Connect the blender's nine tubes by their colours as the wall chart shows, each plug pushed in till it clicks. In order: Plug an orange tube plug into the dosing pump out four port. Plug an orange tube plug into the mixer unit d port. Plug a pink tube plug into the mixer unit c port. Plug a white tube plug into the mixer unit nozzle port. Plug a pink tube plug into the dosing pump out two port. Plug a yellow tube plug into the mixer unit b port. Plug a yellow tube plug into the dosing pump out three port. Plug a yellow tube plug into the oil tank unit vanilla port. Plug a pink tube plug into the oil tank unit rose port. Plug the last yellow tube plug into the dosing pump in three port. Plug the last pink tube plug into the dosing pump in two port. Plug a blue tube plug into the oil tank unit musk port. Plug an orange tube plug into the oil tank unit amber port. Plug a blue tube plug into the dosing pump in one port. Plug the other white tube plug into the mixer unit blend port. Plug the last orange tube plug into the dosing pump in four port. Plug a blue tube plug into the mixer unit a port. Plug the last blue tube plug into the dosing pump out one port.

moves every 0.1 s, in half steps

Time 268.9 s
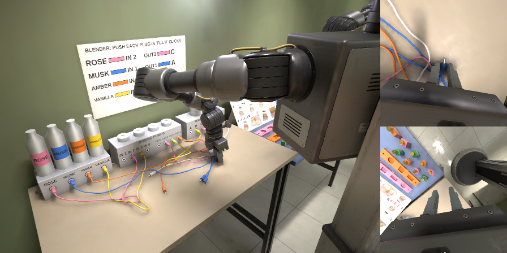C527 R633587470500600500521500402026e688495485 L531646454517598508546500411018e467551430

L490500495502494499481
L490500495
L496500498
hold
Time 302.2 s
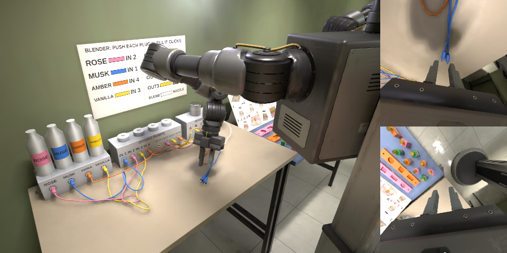C527 R633587470500600500521500402026e688495485 L513632425483595472586500449025e474534441

L494504494500502500500
L480514479
L469528468
L464542461
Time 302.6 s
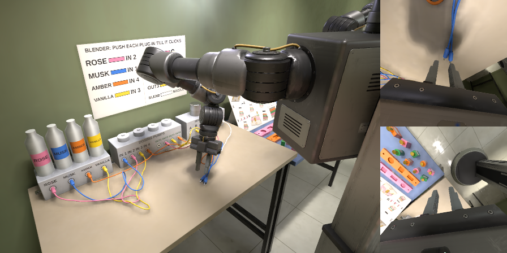C527 R633587470500600500521500402026e688495485 L508636420483595472586500449025e471537438

L470546467
L482540478
L493530488
L499522494
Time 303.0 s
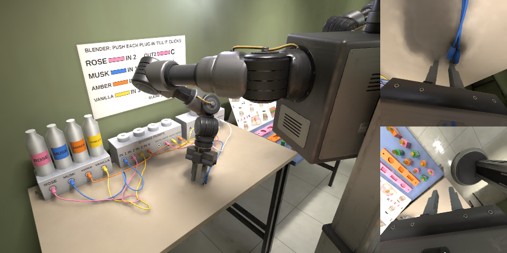C527 R633587470500600500521500402026e688495485 L505644416483594472586500449025e467544433

L502512496
L508504498
L515500493
L519500493
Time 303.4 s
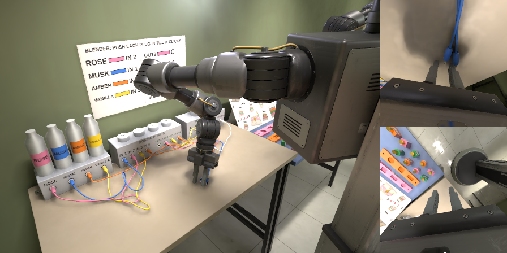C527 R633587470500600500521500402026e688495485 L507645415483595472586500449025e468545434

L514500496
L505500501
L496500505
L489500509
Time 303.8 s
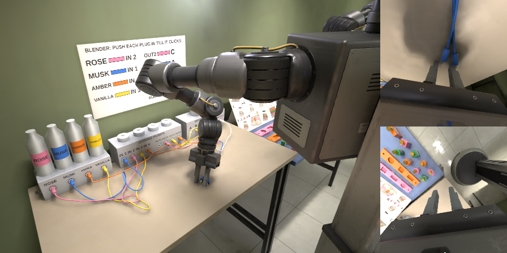C527 R633587470500600500521500402026e688495485 L508645415483595472586500449025e469546435

L489498513
L501498518
L512500521
L519500524
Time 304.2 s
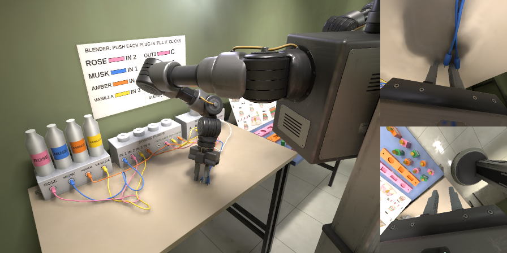C527 R633587470500600500521500402026e688495485 L508645419483595472586500449025e470545436

L519500524
L520500521
L515500514
L509500506e510494513
